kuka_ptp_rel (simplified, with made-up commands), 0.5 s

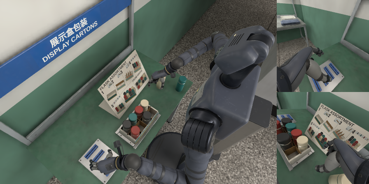R joints 26 64 -65 129 -152 42 -119, 375 -149 1004, -10 29 -95, 95 32 0, 45, tips 15 5 125, 15 88 126, 6 43 74, -10 40 66, -21 39 60. L joints -22 13 28 129 14 -60 65, 416 420 1052, 58 -28 -76, -43 -90 0, 86, tips 15 3 124, 24 -97 126, 7 -97 125, -10 -40 66, -22 -39 60. Torso joints 896. Base. Camera 178 531 2024, 23 -48 -85, -87 -49 4

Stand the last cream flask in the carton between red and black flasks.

R: PTP_REL {A1 -10.21, A2 15.33, A3 5.78, A4 -4.38, A5 -6.89, A6 -14.48, A7 15.62}
R: GRIP(45.1)
